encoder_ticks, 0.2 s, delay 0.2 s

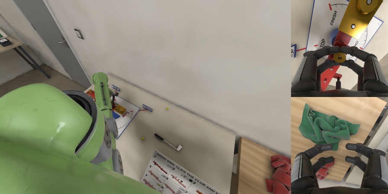R joints 72 -3 84 16 139 121 -41, 227 -644 195, 0 0 -100, -31 95 0, 28, tips 18 -22 130, 18 22 130, -18 22 130, -18 -22 130. L joints 48 -17 74 47 48 -131 21, 359 509 167, 0 0 -100, -93 -36 0, 0, tips 19 9 129, 18 -6 130, -18 -6 129, -18 7 130. Torso joints 815. Base. Camera 97 37 854, 52 31 -79, 51 -86 0
2867,2012,3007,2235,3629,3419,1576,28,18,-22,130,18,22,130,-18,22,130,-18,-22,130,2597,1859,2889,2578,2590,557,2283,0,19,9,129,18,-6,130,-18,-6,129,-18,7,130,815,0,0,2048

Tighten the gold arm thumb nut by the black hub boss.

2868,2010,3008,2235,3629,3420,1575,28,18,-22,130,18,23,131,-18,22,131,-18,-22,131,2600,1887,2819,2647,2629,506,1777,0,19,2,126,18,7,123,-18,6,123,-18,-6,123,815,0,0,2048
